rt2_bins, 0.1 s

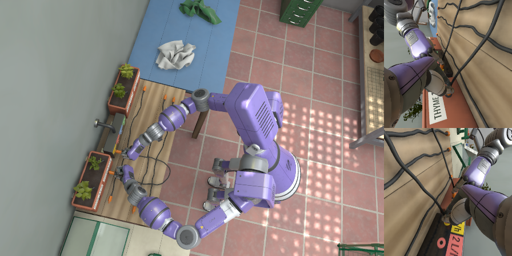R 663 79 56, 76 0 -65, 0 100 0, 0, tips 16 34 125, 17 51 125, 6 43 65, -10 41 57. L 663 187 56, 76 0 -65, 0 100 0, 0, tips 16 -35 126, 16 -53 126, 6 -44 65, -10 -42 57. Base. Camera 417 487 1541, -4 -39 -92, -97 -20 13

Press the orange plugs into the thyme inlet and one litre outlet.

0 130 128 128 128 128 128 255 128 128 128 128 128 128 128 128 128 128 128 128 129 128 128 128 128 128 255 128 128 128 128 128 128 128 128 128 128 128 128 128 128 128
